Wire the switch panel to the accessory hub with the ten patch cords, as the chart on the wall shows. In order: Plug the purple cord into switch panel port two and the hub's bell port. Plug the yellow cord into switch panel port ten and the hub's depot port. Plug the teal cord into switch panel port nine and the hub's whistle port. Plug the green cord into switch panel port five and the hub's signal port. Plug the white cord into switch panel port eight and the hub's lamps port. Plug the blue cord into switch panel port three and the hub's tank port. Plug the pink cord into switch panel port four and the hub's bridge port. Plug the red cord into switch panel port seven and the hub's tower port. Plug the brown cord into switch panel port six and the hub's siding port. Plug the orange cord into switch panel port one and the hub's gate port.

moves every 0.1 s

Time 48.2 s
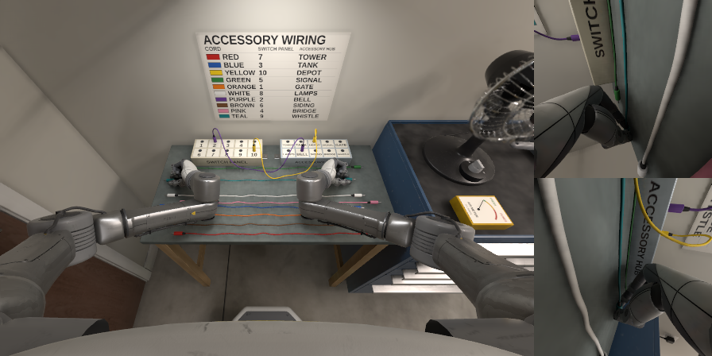C555 R575673375587550502497500600001t516537635i517562637m506547580r489543571e597621295 L414673371413550499502500400001t516462636i517437637m507453580r489456571e397615292 E500554

Rt502520493i503483492 Lt502479492i503518492m500500496
Rt502519493i503482492m501500497r500500497 Lt502479493i503517494r500500497
Rt502520493i503482493m501500497r500500497 Lt502480493i503516494m500500497r500500497
Rt502520493m500500497r500500497 Lt502480493m500500497r500500497
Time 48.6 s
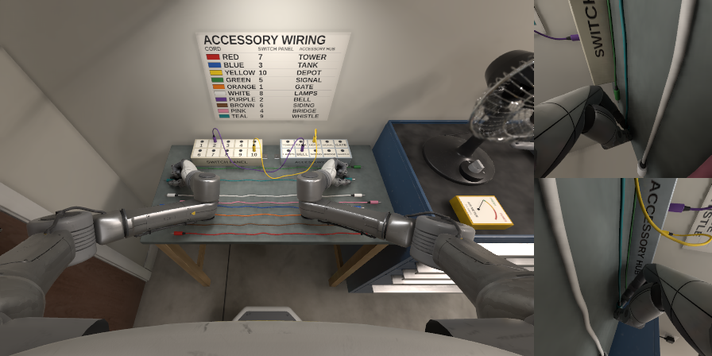C555 R575673374587550502497500600000t517538635i517561636m507547576r489544567e597621295 L414673371413550498502500400000t517461635i517438635m507453576r489456567e397615292 E500554

Rt502519493m500500497r500500497 Lt502480493m500500497r500499497
Rt502519493m500500497r500501497 Lt502480493m500500497r500499497
Rt502519493m500500497r500501497 Lt502480493m500500497r500499497
Rt502519493m500500497r500501497 L500501499t502480493m500500497r500499497
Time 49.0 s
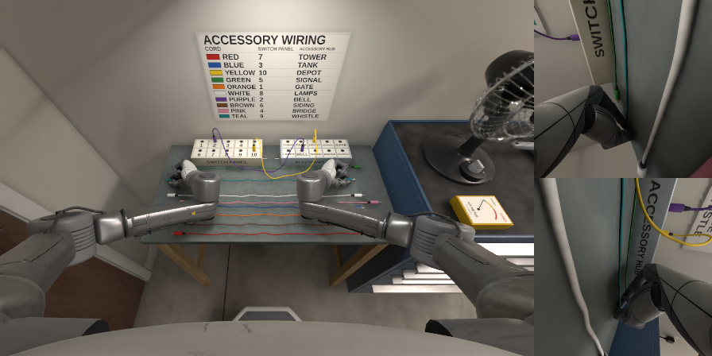C555 R575673374587550502497500600000t517539634i517561636m507548572r489544563e597621295 L414673371413550498502500400000t517461635i517439635m507453572r489455563e397615292 E500554

R501499499t502519493m500500497 L503499499t502480493m500500497
R502495499t502519493m500500497r500501498 L506496499500500499500t502480493m500499497r500499498
R505488500502501503500t502519494m500501497 L512489500501499496500t502480493r500499499
R507481499503503507500t501514496i502486495r500502499 L517482499503497493500t502482494i502514495
